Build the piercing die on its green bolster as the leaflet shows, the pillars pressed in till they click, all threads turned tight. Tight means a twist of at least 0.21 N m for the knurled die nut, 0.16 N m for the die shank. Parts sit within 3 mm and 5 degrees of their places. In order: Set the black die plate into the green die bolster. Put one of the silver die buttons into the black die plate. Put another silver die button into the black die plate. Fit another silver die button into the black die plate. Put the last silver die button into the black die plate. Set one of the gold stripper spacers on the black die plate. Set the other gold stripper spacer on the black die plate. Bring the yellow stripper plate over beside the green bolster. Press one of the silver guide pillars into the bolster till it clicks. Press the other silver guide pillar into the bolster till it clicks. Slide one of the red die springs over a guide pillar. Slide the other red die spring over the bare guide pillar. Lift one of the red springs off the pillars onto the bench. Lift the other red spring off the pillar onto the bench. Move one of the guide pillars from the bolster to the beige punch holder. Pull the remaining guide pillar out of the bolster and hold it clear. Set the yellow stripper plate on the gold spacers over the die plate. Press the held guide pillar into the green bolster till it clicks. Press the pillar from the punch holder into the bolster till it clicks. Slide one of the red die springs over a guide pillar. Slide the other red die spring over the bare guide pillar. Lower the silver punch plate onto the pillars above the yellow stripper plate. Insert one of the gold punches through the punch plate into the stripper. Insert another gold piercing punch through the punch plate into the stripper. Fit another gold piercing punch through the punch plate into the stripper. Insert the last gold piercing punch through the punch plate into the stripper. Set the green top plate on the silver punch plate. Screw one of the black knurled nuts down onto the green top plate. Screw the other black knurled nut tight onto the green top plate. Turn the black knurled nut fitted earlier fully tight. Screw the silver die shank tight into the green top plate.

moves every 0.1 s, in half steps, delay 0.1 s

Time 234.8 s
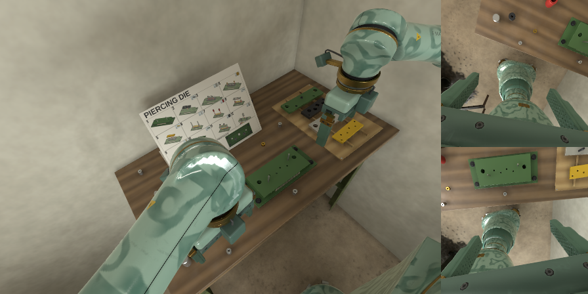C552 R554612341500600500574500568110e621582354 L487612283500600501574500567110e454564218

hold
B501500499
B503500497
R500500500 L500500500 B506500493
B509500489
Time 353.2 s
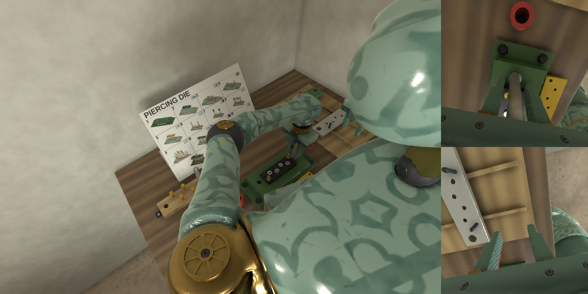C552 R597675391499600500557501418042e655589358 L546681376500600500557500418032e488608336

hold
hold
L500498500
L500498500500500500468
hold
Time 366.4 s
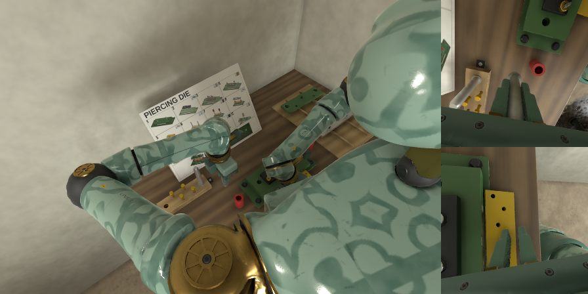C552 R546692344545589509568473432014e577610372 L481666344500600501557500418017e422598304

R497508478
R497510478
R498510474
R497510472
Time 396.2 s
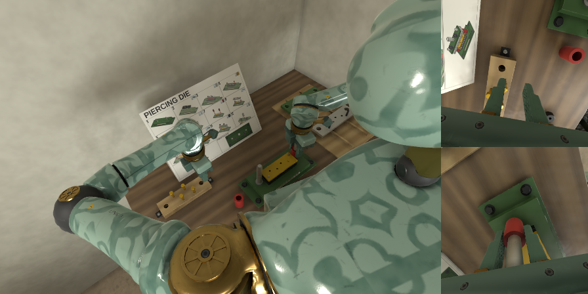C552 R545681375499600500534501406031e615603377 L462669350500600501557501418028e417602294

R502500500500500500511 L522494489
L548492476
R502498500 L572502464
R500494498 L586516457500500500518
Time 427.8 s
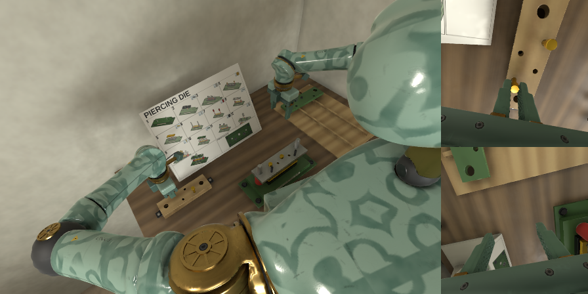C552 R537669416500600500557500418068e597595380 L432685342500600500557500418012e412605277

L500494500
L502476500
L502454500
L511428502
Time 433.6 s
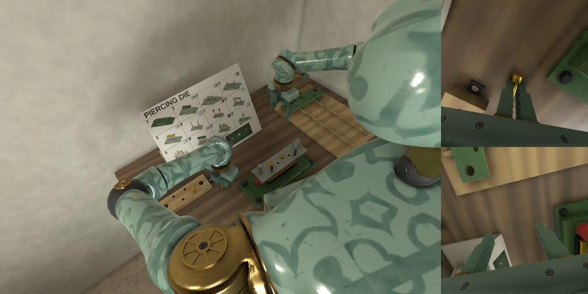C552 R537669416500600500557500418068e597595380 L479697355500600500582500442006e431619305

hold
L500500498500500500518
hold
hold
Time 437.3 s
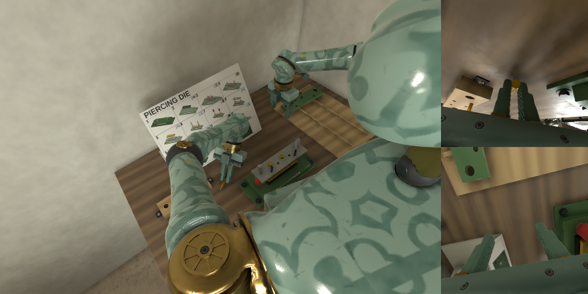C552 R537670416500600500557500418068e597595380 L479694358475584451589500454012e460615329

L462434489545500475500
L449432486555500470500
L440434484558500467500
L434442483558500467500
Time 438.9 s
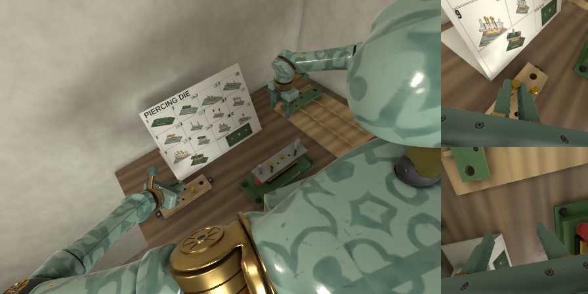C552 R537669416500600500557500418068e597595380 L441679349535565568589500454012e410603253

hold
hold
L500502500
hold
hold
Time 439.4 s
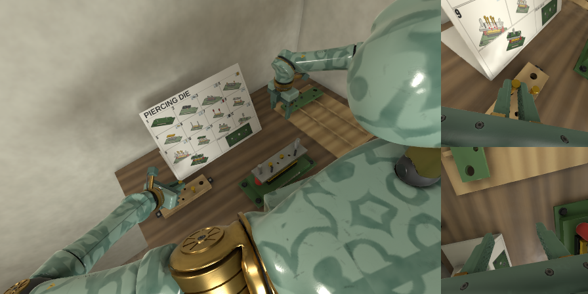C552 R537669416500600500557500418068e597595380 L441679349534565567589501454012e410603253

hold
L502504500
L502510500
L502516500
L502520500
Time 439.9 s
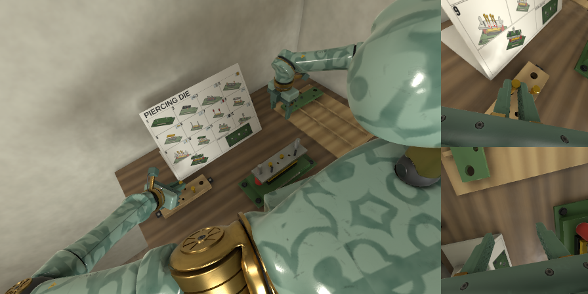C552 R537669416500600500557500418068e597595380 L441681349534565567589500454012e411604254

hold
L498502499
L500500498
hold
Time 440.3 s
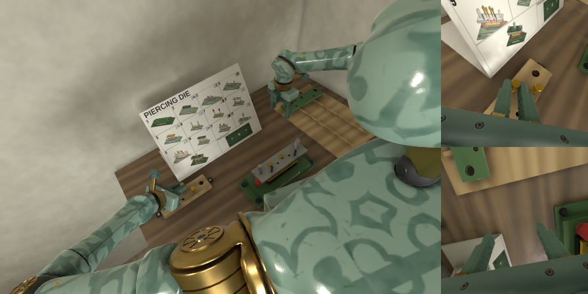C552 R537669416500600500557500418068e597595380 L441683349535565567589500454012e411606254

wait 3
L500498500
L500496500
hold
L500498498
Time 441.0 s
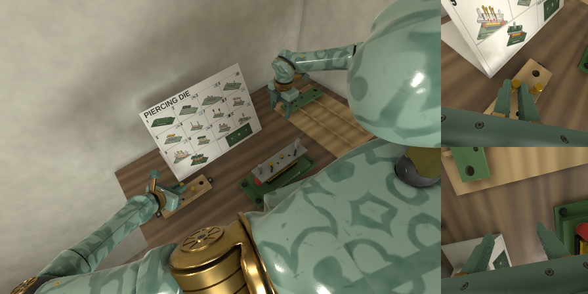C552 R537669416500600500557500418068e597595380 L441683349534565567589500454012e411605254

hold
hold
L500508498
L500516498
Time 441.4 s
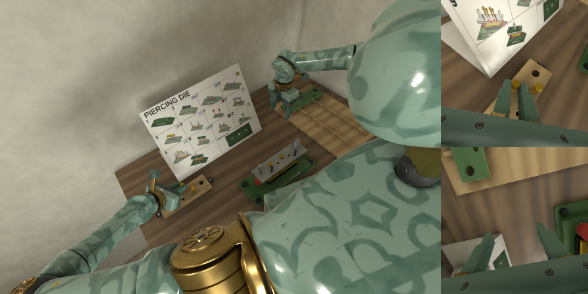C552 R537669416500600500557500418068e597595380 L441683349535565567589500454012e411605254

L500516498
L500510498500500500500
hold
L500500498500500500514
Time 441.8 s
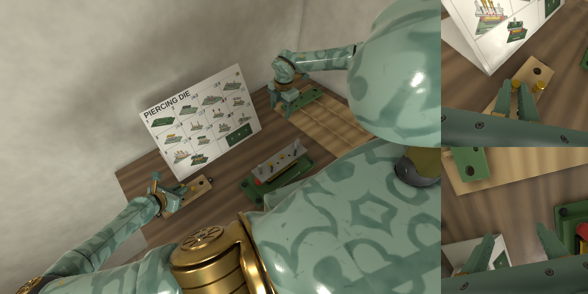C552 R537669416500600500557500418068e597595380 L441686349535565568589500454012e412608254

hold
hold
hold
L499496496
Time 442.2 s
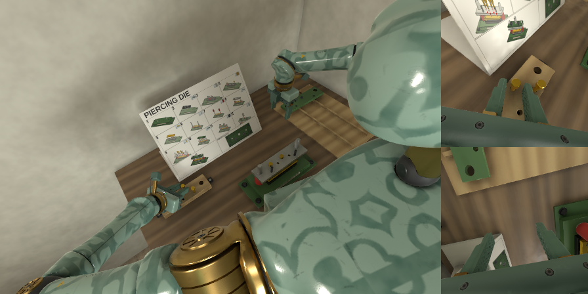C552 R537669416500600500557500418068e597595380 L441686349535565568589500454026e412608254

L491474481
L484454469
L488464474
hold
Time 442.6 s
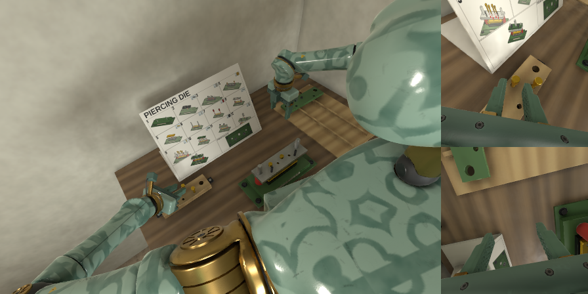C552 R537669416500600500557500418068e597595380 L439681346534565568589500454026e411603250

hold
hold
hold
hold
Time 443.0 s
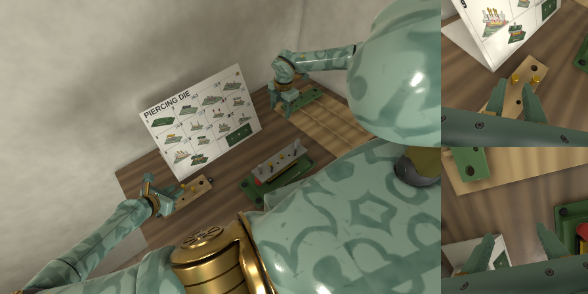C552 R537670416500600500557500418068e597595380 L439680345535565567589500454026e411602249

hold
L502492501489514507500
L504486501475526514500
L503480505465536525500
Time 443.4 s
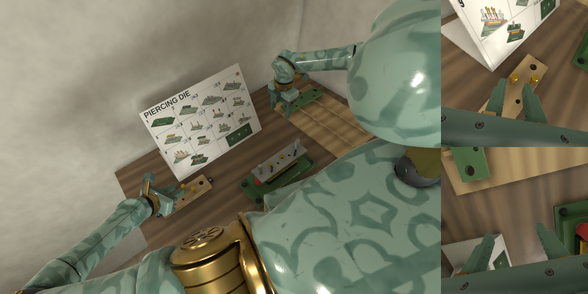C552 R537669416500600500557500418068e597595380 L439679344536567564587500451026e411601250

L504480509460544532500
L505482513460548538500
L506488517461548542500
L506500517466548545500
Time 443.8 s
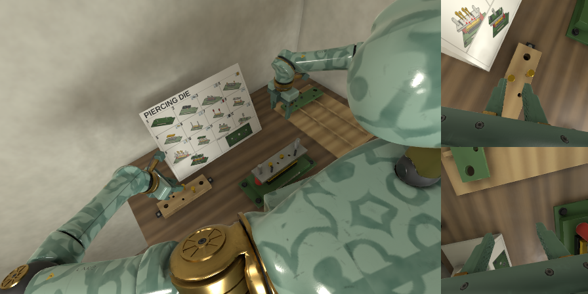C552 R537669416500600500557500418068e597595380 L440676346533589532568501427026e410602262

L508510515470546546503
L506512509477538541500
L503510503485530532500
L500506500492516518500
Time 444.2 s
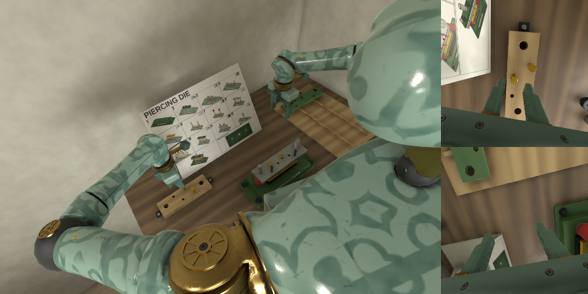C552 R537669416500600500557500418068e597595380 L442677349508600504541501409029e413605281

L500502500498506507500
hold
L501500498
hold
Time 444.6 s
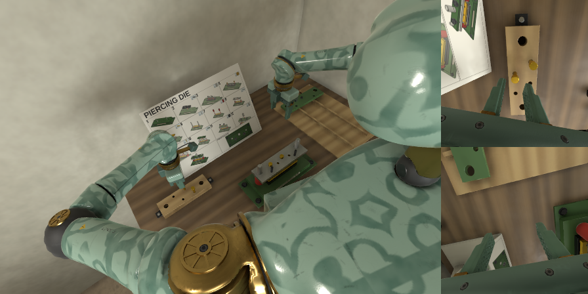C552 R537669416500600500557500418068e597595380 L441678350500600501534501406029e414606284

hold
hold
L500516500
L500532498
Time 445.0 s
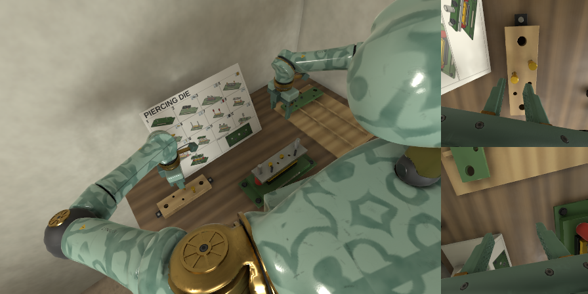C552 R537669416500600500557500418068e597595380 L442678349500600501534501406029e414606284

L501534498
L500526498
L502514500
hold
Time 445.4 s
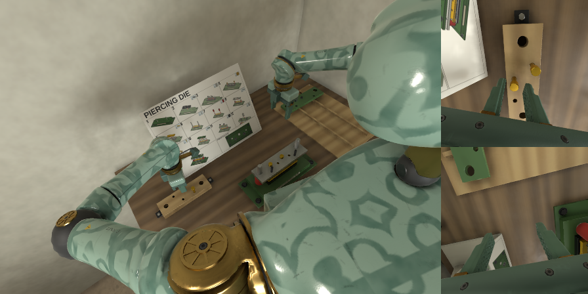C552 R537669416500600500557500418068e597595380 L441685349500600500534500406029e415609284

L500498500
L500498498500500500471
hold
hold
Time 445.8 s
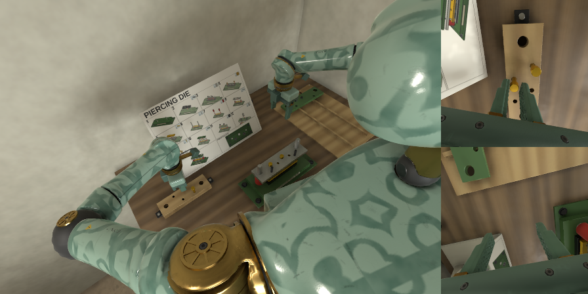C552 R537669416500600500557500418068e597595380 L441685349500600501534501406012e415609284

hold
L500496500
L500476500
L502450501
L515422501500496500500
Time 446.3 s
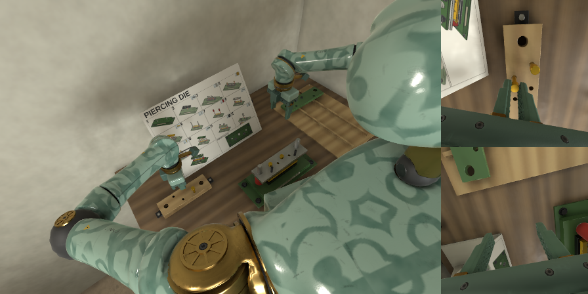C552 R537669416500600500557500418068e597595380 L441682349500600501534501406012e415608284

L529406501500492500500
L551406506500492498500
L572418509498492499500e506460542
L591434511498492500500
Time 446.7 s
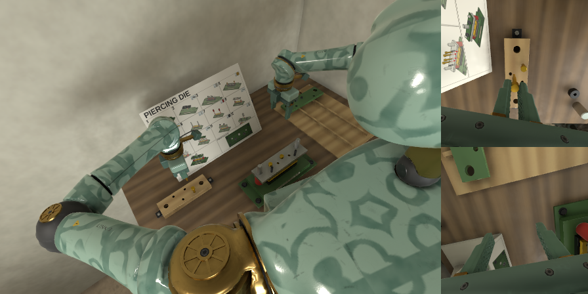C552 R537669416500600500557500418068e597595380 L449663350500600501538501408012e414601286

L600446513498492500500
L604458512500492498500
L608466511500492498500
L610476513500492500500
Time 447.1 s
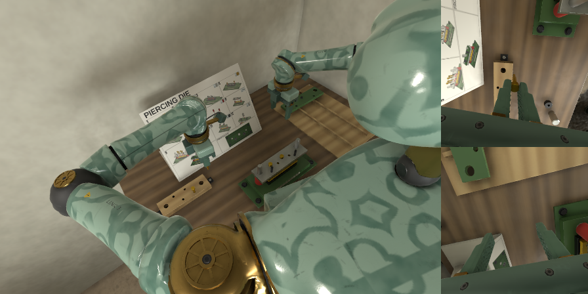C552 R537669416500600500557500418068e597595380 L471652353500600501544500410012e418594299

L610482514500492500500
L610488514500492498500
L610494513500492498500
L610500513502492500500
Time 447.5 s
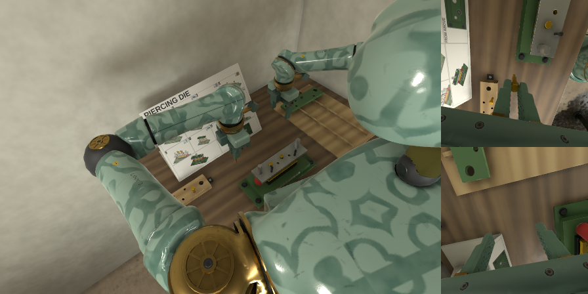C552 R537669416500600500557500418068e597595380 L495649356500600500549500413012e431590316

L612506514502492500500
L610516514502492500500
L602526512501492498500e587526545
L578538508500494498500
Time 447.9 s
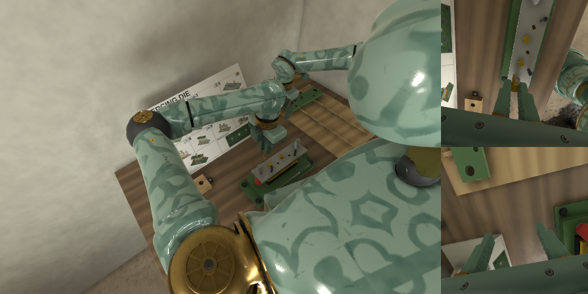C552 R537669416500600500557500418068e597595380 L518652358500600500555501416012e449589330

L548540505500496498500
L521526503
hold
L498500500502500500500
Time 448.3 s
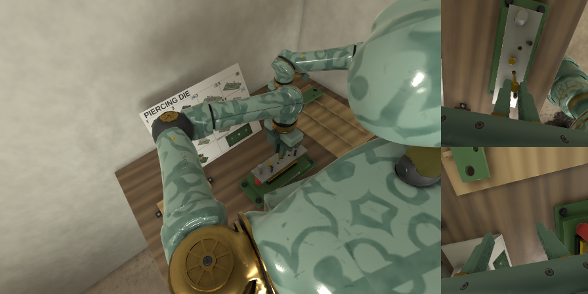C552 R537669416500600500557500418068e597595380 L528658359500600500557500418012e460596334

hold
L500500498
hold
L500510498498500499500
L498520499496500499500
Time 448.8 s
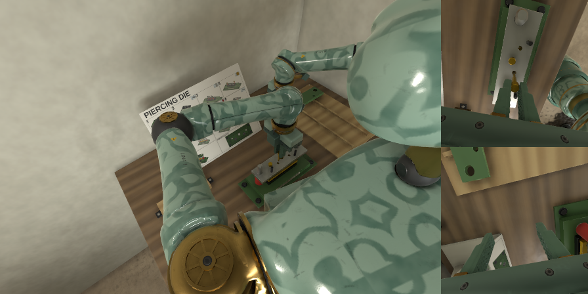C552 R537669416500600500557500418068e597595380 L527658359500600500557500418012e460596334

L498520499
L500514500
L502510500
L501510498
